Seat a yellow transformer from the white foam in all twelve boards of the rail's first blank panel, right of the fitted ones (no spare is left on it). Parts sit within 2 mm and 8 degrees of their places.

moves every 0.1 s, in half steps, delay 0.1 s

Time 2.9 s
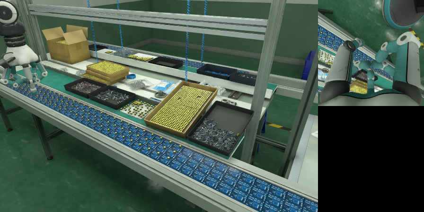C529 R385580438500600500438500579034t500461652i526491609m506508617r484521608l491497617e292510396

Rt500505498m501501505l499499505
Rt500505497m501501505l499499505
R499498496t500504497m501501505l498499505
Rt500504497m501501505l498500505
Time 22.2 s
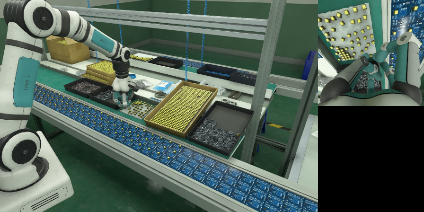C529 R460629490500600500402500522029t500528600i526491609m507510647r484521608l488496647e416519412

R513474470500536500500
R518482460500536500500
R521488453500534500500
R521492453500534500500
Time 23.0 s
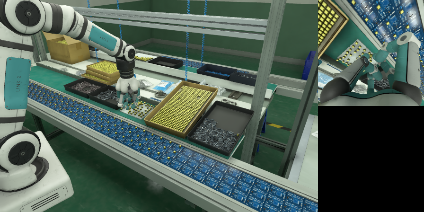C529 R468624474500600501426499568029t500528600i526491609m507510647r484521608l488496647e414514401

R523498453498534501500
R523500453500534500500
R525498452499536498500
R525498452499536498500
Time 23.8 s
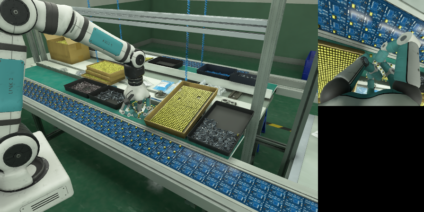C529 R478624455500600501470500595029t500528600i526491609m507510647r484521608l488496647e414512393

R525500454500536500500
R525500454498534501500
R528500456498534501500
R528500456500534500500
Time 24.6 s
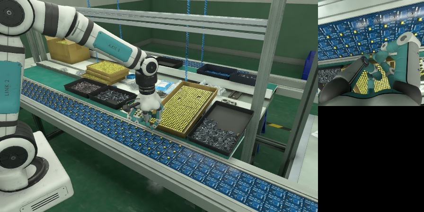C529 R491625436500600500522500598029t500528600i526491609m507510647r484521608l488496647e416512389

R528500457500536500500
R528502457500536500500
R528502456500534500500
R528502456499534498500
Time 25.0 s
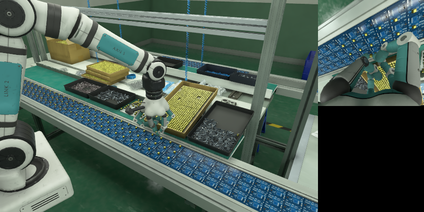C529 R497626428500600500547500588029t500528600i526491609m507510647r484521608l488496647e418512387

R528500456499536498500
R528500457498536501500
R528500457498534501500
R528502457500534500500
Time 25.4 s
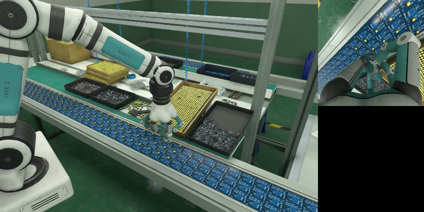C529 R503626419500600500568500573029t500528600i526491609m507510647r484521608l488496647e421513386

R528502456500534500500
R528502457499536498500
R528500457499536498500
R526502458500534500500
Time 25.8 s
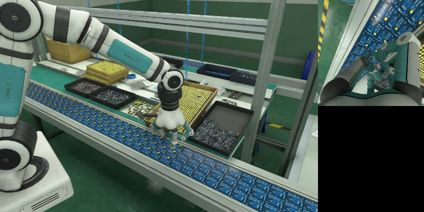C529 R510627410500600500585500553029t500528600i526491609m507510647r484521608l488496647e424514385

R523502463500534500500
R521502470500536500500
R516504475499536498500
R511506480499534498500
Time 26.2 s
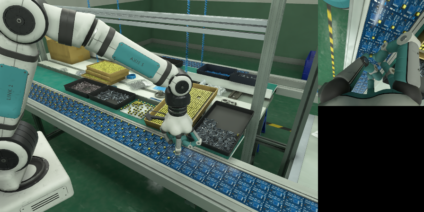C529 R515627403500600500596500529029t500528600i526491609m507510647r484521608l488496647e428515383

R506506490500534500500
R503506497500532500500
R500504500500520500500
hold
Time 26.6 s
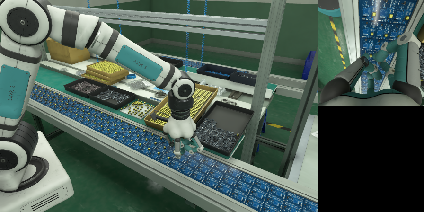C529 R517629401500600500600500506029t500528600i526491609m507510647r484521608l488496647e430516383

hold
hold
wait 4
R498510499
R496522499
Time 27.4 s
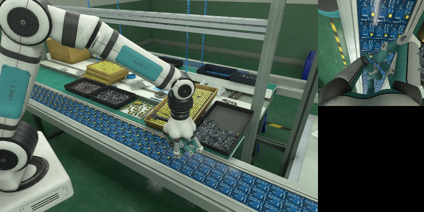C529 R516629401500600500600500505029t500528600i526491609m507510647r484521608l488496647e430516383

R496528501
R498526501
R499522498
R499516498
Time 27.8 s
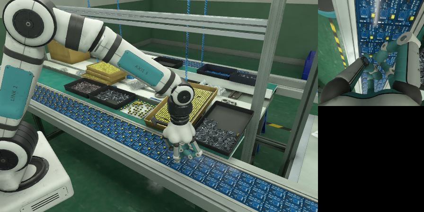C529 R516635401500600500600500505029t500528600i526491609m507510647r484521608l488496647e433517384

R498510499
R498506499
hold
hold
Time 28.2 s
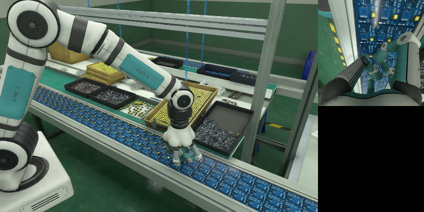C529 R516638401500600500600500505029t500528600i526491609m507510647r484521608l488496647e434517384

hold
hold
hold
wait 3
R498500499500504500500
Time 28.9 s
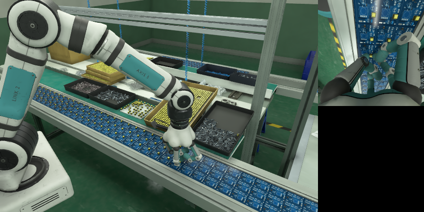C529 R516638401500600500600500505029t500528600i526491609m507510647r484521608l488496647e434517384

R498500499500506500500
hold
hold
hold
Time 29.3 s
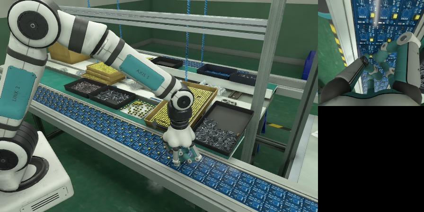C529 R516638401500600500600500502029t500528600i526491609m507510647r484521608l488496647e434517384

hold
hold
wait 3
Rm501501500l499500500
hold
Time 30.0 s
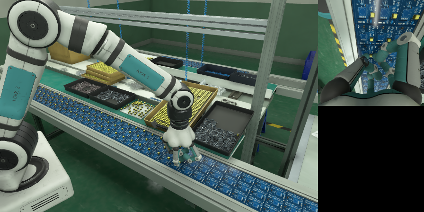C529 R516638401500600500600500502029t500528600i526491609m507510647r484521608l488496647e434517384

hold
Rm501501500
hold
hold
hold
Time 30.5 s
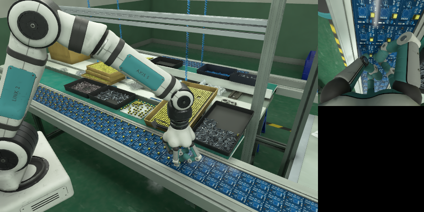C529 R516638401500600500600500502030t500528600i526491609m508511647r484521608l487496647e434517384

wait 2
R499484498
R498468501499498498500
R495460503499486498500
R492462508500474500500
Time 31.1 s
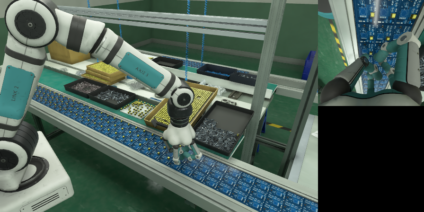C529 R516635401500600500600500503030t500528600i526491609m508511647r484521608l487496647e432517383

R485468521500466500500
R476476533500464500500
R467482540500464500500
R468486542501466502500
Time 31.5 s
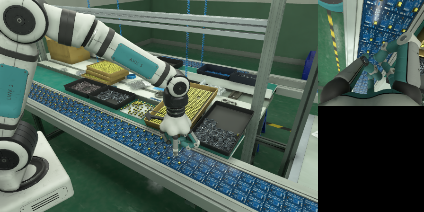C529 R513628406501600500597499525030t500528600i526491609m508511647r484521608l487496647e427514384

R468490542501466502500
R468494544500466500500
R468494544500464500500
R468494544502464499500
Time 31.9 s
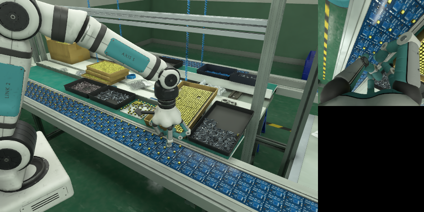C529 R506626415501600499587500549030t500528600i526491609m508511647r484521608l487496647e422513385

R468496542502466499500
R468496542500466500500
R468496544501466502500
R468496544501466502500
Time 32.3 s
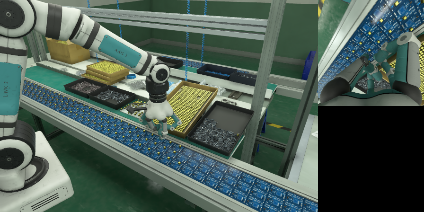C529 R499626424501600500571499570030t500528600i526491609m508511647r484521608l487496647e419512386

R468496544500466500500
R468496544502464499500
R470496543502464499500
R470496543501466502500
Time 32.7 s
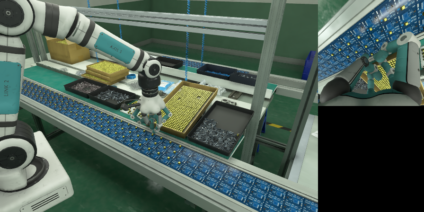C529 R492625434501600500551500586030t500528600i526491609m508511647r484521608l487496647e416512388

R470496543501466502500
R472496544502466499500
R475496546502466499500
R477496547500464500500
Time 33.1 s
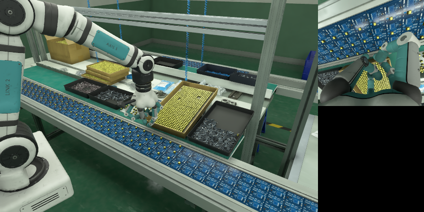C529 R486625444501600500527500596030t500528600i526491609m508511647r484521608l487496647e415512390

R480496549500464500500
R482496550501466502500
R489498551501466502500
R493498552502466499500
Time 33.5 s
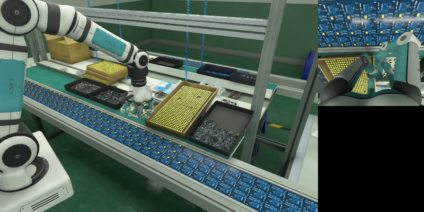C529 R481624454500600500501500600030t500528600i526491609m508511647r484521608l487496647e415513394

R497498552502466499500
R503496551502464499500
R511498551500464500500
R515498550500466500500
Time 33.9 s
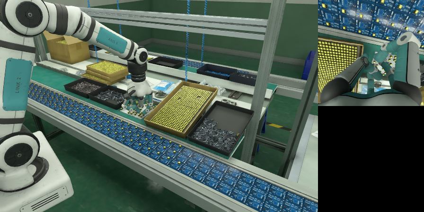C529 R480624466500600500476500597030t500528600i526491609m508511647r484521608l487496647e418515399

R517500549500466500500
R517500549502466499500
R517504547502466501500
R517508541502466499500
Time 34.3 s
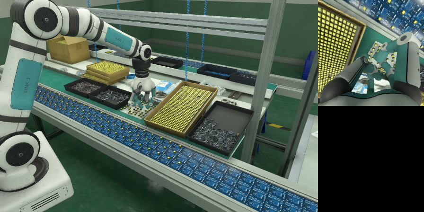C529 R484624477500600500452500587030t500528600i526491609m508511647r484521608l487496647e423519407

R514516529502464499500
R507520519500466500500
R502522508500472500500
R500518500502480499500
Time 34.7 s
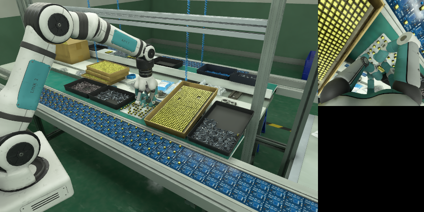C529 R486628485500600500431500572030t500528600i526491609m508511647r484521608l487496647e427523413

R499510496502490499500
hold
hold
hold
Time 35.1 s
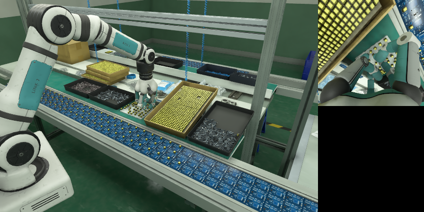C529 R486631485500600500424500565030t500528600i526491609m508511647r484521608l487496647e428524414

hold
R501498498
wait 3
R499504498t500499501l499500500
R501508498
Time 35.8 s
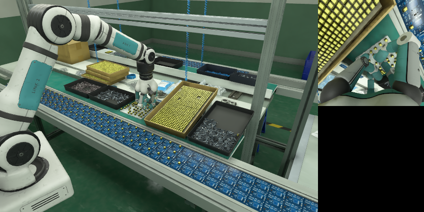C529 R487631485500600500424500565030t500528600i526491609m508511647r484521608l487496647e428524414

R501512498t500499500
R499514498t500500499
R499512498t500501498
R499506498
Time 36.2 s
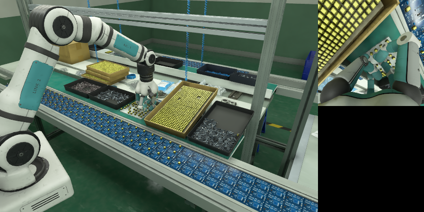C529 R487633485500600500424500566029t500527600i526491609m508511647r484521608l486496647e429524415

R499502496
Rt500500501
Rt500500501
Rt500499500
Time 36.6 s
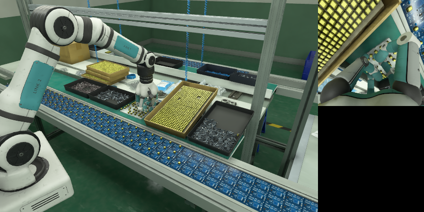C529 R487635485500600500424500565030t500528599i526491609m508511647r484521608l486496647e429525415

Rt500499500
hold
Rt500500499
hold
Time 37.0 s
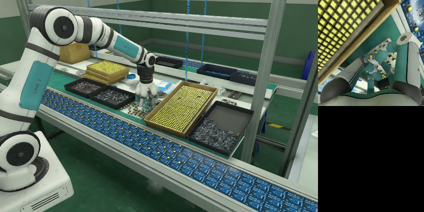C529 R487635485500600500424500566029t500527599i526491609m508511647r484521608l486496647e429525415

Rt500501498m499499500l501500500
Rt500501500
hold
Rt500500502l501500500
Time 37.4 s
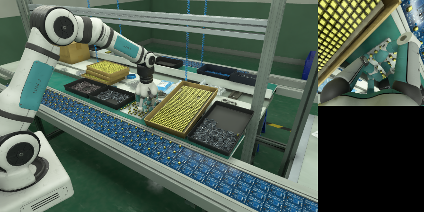C529 R487635485500600500424500566029t500528598i526491609m508511647r484521608l487496647e429525415

Rt500500501m499499500l501500500
Rt500499500
Rt500499501l501500500
Rt500499500m499499500
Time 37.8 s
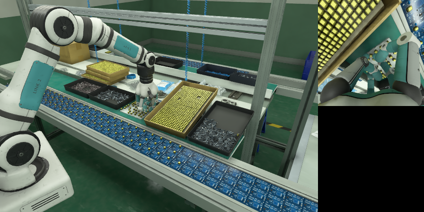C529 R487635485500600500424500566028t500527599i526491609m507510647r484521608l488496647e429525415

Rt500500499
Rl501500500
Rt500501498m499499500
Rt500501500
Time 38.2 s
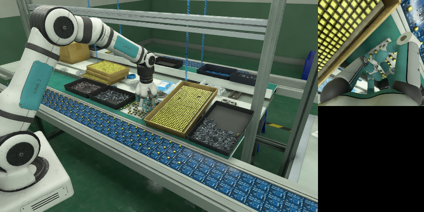C529 R487635485500600500424500566028t500527598i526491609m507509647r484521608l488496647e429525415

Rm499498499
Rt500500502m501501500
Rt500500501m501501500l499501500
Rt500499501
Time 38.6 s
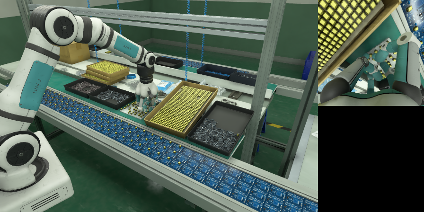C529 R487635485500600500424500566028t500528599i526491609m507509647r484521608l488496647e429525415

hold
Rl500500499
Rt500500499l501500499
hold
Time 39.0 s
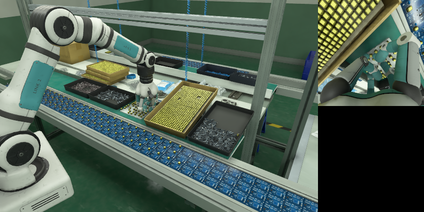C529 R487635485500600500424500566028t500527600i526491609m507510647r484521608l488497647e429525415

hold
hold
Rt500501500
Rt500501501
hold
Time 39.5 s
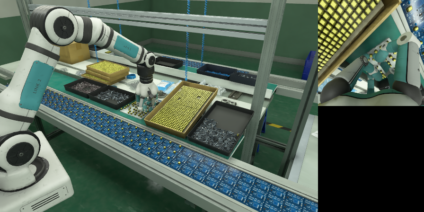C529 R487635485500600500424500566029t500527599i526491609m507510647r484521608l488497646e429525415

Rt500499501
Rt500500501m500500499
hold
hold
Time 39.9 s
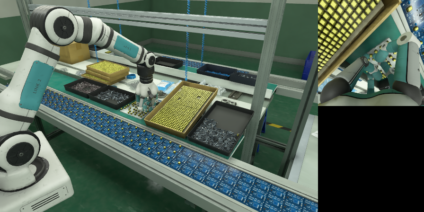C529 R487635485500600500424500566029t500528600i526491609m507510647r484521608l488497646e429525415

hold
hold
hold
hold
hold
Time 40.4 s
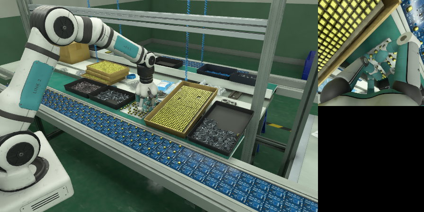C529 R487635485500600500424500566029t500528601i526491609m507510646r484521608l488497646e429525415

hold
Rt500499501
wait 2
Rm499499500l501500500
Rt500500499
hold
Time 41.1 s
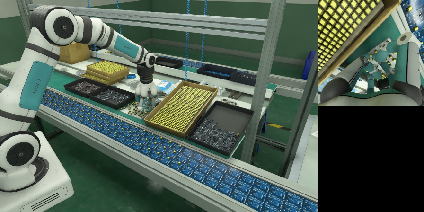C529 R487635485500600500424500566028t500527601i526491609m507510647r484521608l488497646e429525415

Rt500501498
hold
Rt500499500
Rt500499501
Rl501500500
Rt500500499
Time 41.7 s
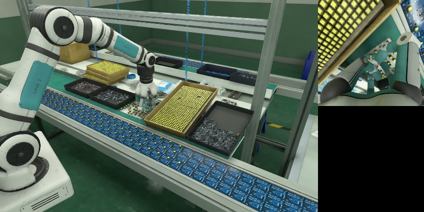C529 R487635485500600500424500566028t500527600i526491609m507510647r484521608l488496647e429525415

hold
hold
Rt500501499
hold
Rt500501500
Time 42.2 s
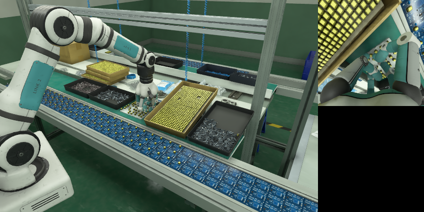C529 R487635485500600500424500566028t500527599i526491609m507510647r484521608l489496647e429525415

hold
Rt500499501
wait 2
R499492498
R499484498
R499474498t500500499
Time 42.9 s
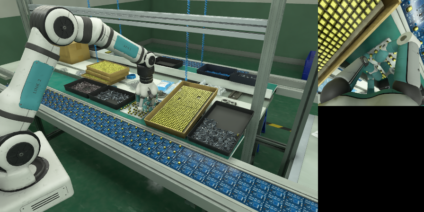C529 R487634485500600500424500566028t500527600i526491609m507510647r484521608l489496647e429525415

R499470498
R499470498t500501499
R499474498t500501500
hold
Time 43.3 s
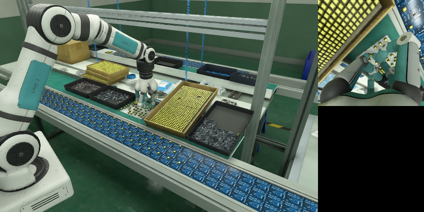C529 R487629485500600500424500566028t500527599i526491609m507510647r484521608l489496647e427523413

R501494498t500499501
Rt500499501
hold
hold
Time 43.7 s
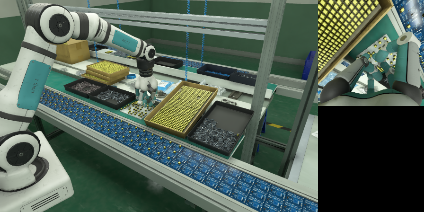C529 R487627485500600500424500565028t500527599i526491609m507510647r484521608l489496647e427523413

R495488489500510500500t500500499
R491480475500518500500
R482480447500520500500
R472488418500522500500t500501500
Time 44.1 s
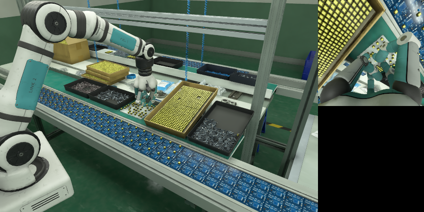C529 R486625482500600500430500572028t500527599i526491609m507510647r484521608l489496647e426521411

R471494398500522500500
R479498390500520500500
R500500388500522500500t500499501
R520502389498522501500
